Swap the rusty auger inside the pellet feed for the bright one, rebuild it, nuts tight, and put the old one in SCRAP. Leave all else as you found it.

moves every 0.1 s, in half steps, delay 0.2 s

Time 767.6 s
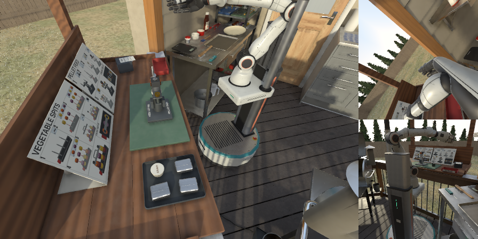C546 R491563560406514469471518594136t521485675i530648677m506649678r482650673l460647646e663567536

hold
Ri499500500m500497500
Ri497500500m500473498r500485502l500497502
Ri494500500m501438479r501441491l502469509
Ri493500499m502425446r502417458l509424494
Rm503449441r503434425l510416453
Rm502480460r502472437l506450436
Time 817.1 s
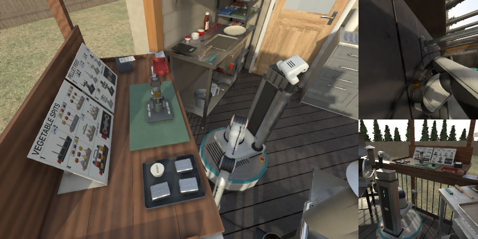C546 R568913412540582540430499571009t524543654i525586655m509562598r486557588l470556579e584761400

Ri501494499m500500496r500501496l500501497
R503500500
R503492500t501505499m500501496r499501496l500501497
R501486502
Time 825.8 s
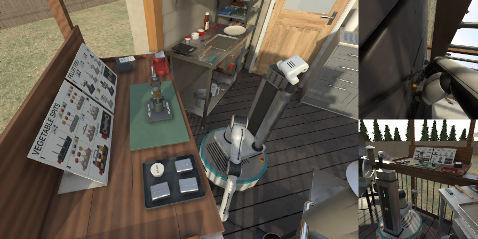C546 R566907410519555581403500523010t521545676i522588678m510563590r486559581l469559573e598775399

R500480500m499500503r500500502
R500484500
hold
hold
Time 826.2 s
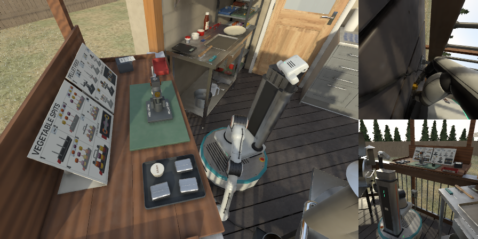C546 R566903409519555581403500523010t521545676i522589678m509563594r486559584l470558576e598771397

hold
R501480502496500501500
R501460502491500502500
R500450500488500502500i501495499m500500501
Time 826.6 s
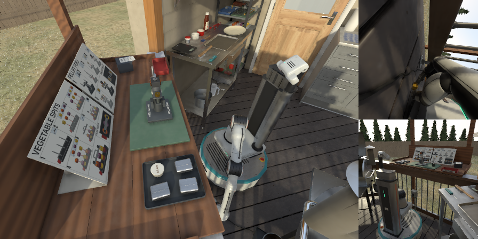C546 R566903410519555581403500523010t521545676i522589678m509563594r486559584l470558576e598769397

R501450502490500503500t500505499i501494499
R501450502490500503500t500506499i501493499m500500499r500500498l500501499
R501450502491500502500t500507498i501492498m500501497r500501497l500501498
R498454501491500502500t500508498i501491498m500501497r500501497l500501498
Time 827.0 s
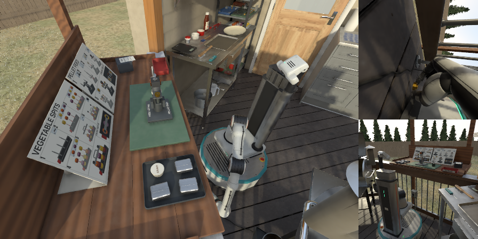C546 R567892410518563576403500523009t521545676i522589678m509562594r486559584l469558576e597751394

R498460501493500501500t500509498i501490498m500501497r499501497l500501498
R501474502496500501500
hold
Rt501508498i501493498m500500499r500501499
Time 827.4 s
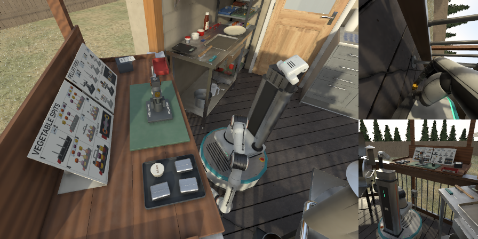C546 R566884410517567572403500523009t521545676i522588678m509564590r485560580l469559573e597739393

Rt501505499i501496499r500501500
Rt500504499i500497499m500499502r500500502l501499502
R500496500m500499504r500499503
R500490500m500499504l501499503e500492500
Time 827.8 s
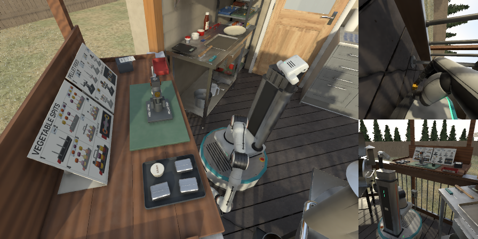C546 R567884410517567572403500523010t521545676i522589678m509564589r485561580l469559573e597740393

R500482500t501503499m500500503r500499502l501499502e500484500
R499474498e497480500
R500470500e500472500
R500462500t500504499i501495498m500500501e500464500
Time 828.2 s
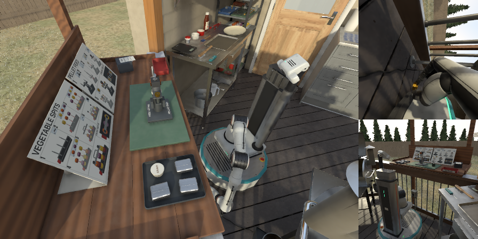C546 R566881410517567572403500523009t521545676i522589678m509562594r486559584l469558576e597736393

R500460500e500462500
R500454500e500456500
R500446500e500450500
R500446500e500450500
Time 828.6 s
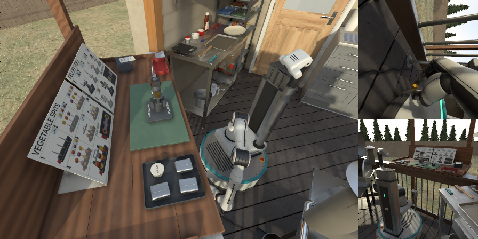C546 R566873410517567572403500523009t521545676i522589678m509562594r486559584l469558576e597728393

R500452503e500456500
R500462503e500464500
R501462502e499464498
R500456500e500458497
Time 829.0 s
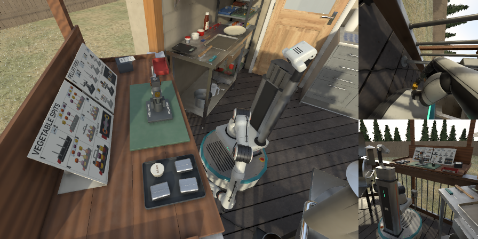C546 R566863410517567572403500523009t521545676i522589678m509562594r486559584l469558576e597717394

R500454500e500458500
R500458500e500460500
R501458502e500460500
R501458502e500460500
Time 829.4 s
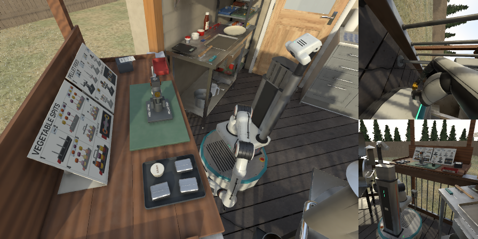C546 R566853409517567572403500523009t521545676i522589678m509562594r486559584l469558576e597708394

R500460500e500462500
R500456500e500460500
R500460500e500462500
R500458503e500460500
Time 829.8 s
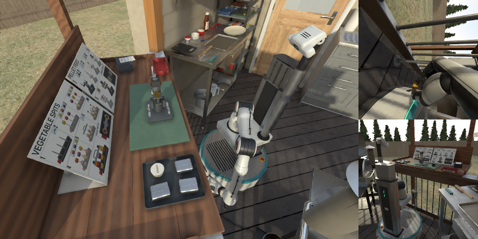C546 R566845409517567572403500523009t521545676i522589678m509562594r486559584l469558576e597699394

R500462503e500464500
R500464500e500466500
R500460500e500462500
R500456500e500460497
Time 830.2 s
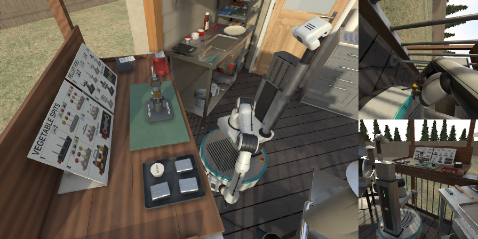C546 R566837410517567572403500523009t521545676i522589678m509562594r486559584l469558576e597691394

R501454502e500456500
R501452502e500456500
R500462500e500464500
R500464500e500466500
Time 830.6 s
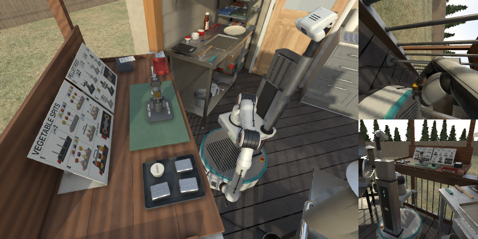C546 R566826410517567572403500523009t521545676i522589678m509562594r486559584l469558576e597681394

R500460500e500464500
R500462500e500466500
R500466503e497470500
R498462501e500464500
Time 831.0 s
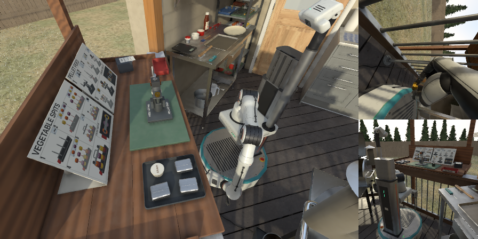C546 R566818409517567572403500523009t521545676i522589678m509562594r486559584l469558576e597674394

R500464500e500466500
R501462502e500464500
R501462502e500464500
R500460500e500462497
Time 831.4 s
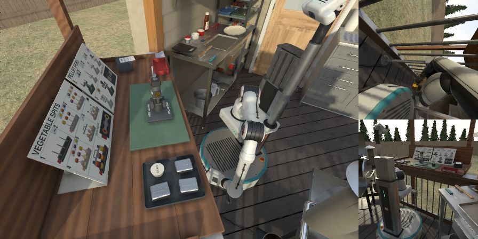C546 R566811410517567572403500523009t521545676i522589678m509562594r486559584l469558576e597666394

R500456500e500460500
R501460502e500462500
R500462503e500464500
R500462500e500464500
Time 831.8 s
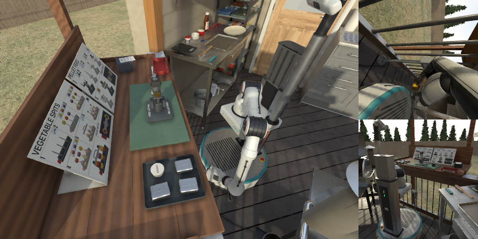C546 R566802409517567572403500523009t521545676i522589678m509562594r486559584l469558576e597658394

R500460500e500464497
R501456502e500458500
R500458503e500460500
R500460503e500462500
